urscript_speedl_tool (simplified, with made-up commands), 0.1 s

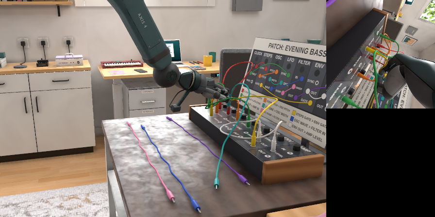R 214 255 973, 90 38 -22, 24 0 97, 0, tips 18 35 106, 19 55 108, 7 45 63. Camera 1188, 0 28 96, 100 1 0

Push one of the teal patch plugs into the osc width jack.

speedl(in_tool([0.044, -0.005, 0.018, 0.00, 0.00, 0.00]), a=5)
rq_move(253)
set_thumb([0.000, 0.000, 0.000])
set_index([0.000, 0.000, 0.000])
set_middle([0.000, 0.000, 0.000])
